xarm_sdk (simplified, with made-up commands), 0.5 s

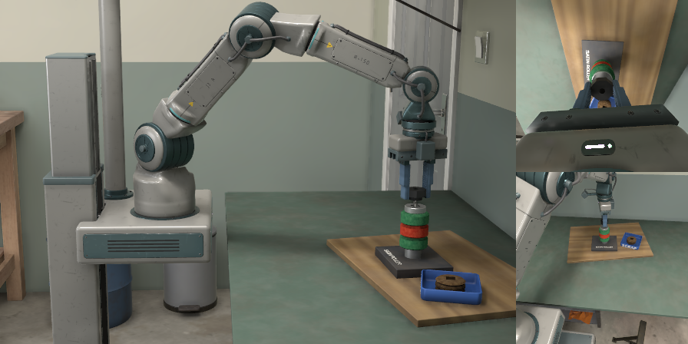R 599 -253 174, 1 1 -100, 98 22 1, 38. Base. Camera 193 -1747 549, 5 98 -22, 100 -5 0
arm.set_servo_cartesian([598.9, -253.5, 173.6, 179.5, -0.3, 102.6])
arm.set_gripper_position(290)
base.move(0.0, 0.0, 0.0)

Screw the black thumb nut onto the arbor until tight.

arm.set_servo_cartesian([599.2, -252.5, 170.6, 179.6, -0.3, 80.5])
arm.set_gripper_position(213)
